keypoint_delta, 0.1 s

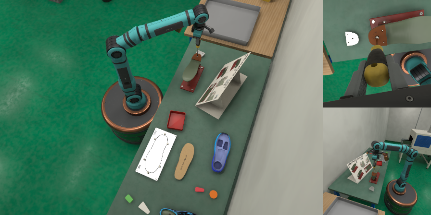R 126 1264 1081, -1 100 1, -34 0 -94, 31. Base. Camera 1588, -8 90 43, 100 9 0

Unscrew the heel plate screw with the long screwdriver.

R500494500503500489496500514
